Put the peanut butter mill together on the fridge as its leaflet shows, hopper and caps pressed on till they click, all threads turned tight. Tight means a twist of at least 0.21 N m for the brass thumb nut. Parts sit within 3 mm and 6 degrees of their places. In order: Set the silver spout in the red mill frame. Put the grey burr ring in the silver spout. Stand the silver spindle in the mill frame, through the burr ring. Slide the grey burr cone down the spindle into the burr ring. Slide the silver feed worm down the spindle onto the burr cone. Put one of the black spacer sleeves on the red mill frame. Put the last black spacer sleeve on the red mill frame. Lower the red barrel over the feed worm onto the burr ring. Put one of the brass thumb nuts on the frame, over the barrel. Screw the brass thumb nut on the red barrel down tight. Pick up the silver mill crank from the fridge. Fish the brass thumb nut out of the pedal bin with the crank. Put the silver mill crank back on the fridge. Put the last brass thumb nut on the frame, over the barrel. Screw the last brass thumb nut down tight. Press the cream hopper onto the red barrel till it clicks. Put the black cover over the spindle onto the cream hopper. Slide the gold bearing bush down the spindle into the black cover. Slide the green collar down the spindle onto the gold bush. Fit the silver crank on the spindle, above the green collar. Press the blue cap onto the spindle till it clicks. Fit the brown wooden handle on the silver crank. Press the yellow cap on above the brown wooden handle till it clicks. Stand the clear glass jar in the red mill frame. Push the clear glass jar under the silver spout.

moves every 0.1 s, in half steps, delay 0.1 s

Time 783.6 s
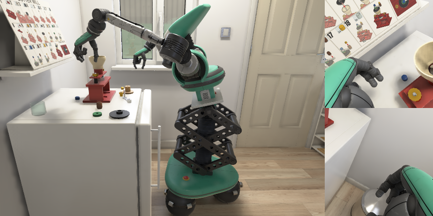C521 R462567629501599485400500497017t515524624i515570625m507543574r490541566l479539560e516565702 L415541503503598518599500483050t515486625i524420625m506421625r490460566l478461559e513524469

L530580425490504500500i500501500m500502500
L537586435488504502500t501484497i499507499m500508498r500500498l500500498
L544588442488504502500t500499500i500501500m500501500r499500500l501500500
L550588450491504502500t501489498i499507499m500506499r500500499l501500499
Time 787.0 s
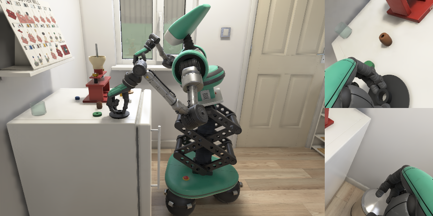C521 R462567629501599485400500497017t515524624i515570625m507543574r490541566l479539560e516565702 L454587472500600500597500477023t515474625i524435626m506437626r490460566l478461559e537595474

Lt501488496i499509497m500505497r500500498l501500498
Lt502481494i499511497m499507496r500500497
L501490502m499508497l501500497
L498472504i498511497r500500497
L489450512500502500500r500500497l501500498
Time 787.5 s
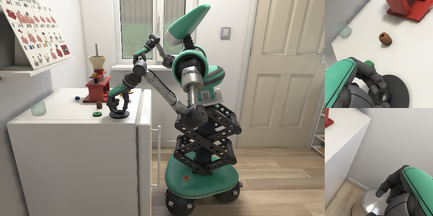C521 R462567629501599485400500497017t515524624i515570625m507543574r490541566l479539560e516565702 L454586472500600500597500477020t515472624i524437625m506437625r490460563l479461557e536594473

L473436524l500500498
L459426538500504500500r500500497l500500498
L452418549500508500500
L450412553500508500500r500499497l500499498
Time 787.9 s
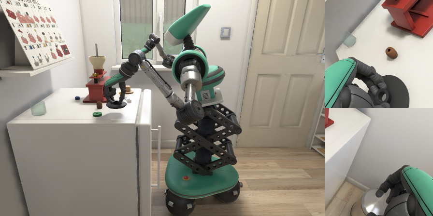C521 R462567629501599485400500497017t515524624i515570625m507543574r490541566l479539560e516565702 L446571479500600500596500474020t515472624i524437626m506438625r490460560l479461554e528582467

L450408553500508500500
L453406553500508500500
L455404553501508502500r500499498l500499498
L458402554501508502500
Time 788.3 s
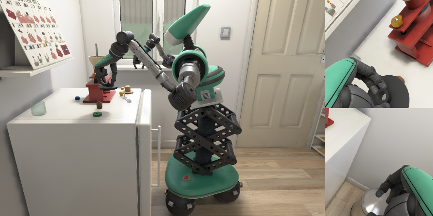C521 R462567629501599485400500497017t515524624i515570625m507543574r490541566l479539560e516565702 L438555488501600499595499469020t515472624i524437626m506438625r490459558l479460553e520557462

L461402554501508502500
L462402555501508502500r499499499l500499499
L465404559501508502500e479380535
L469404563501508502500
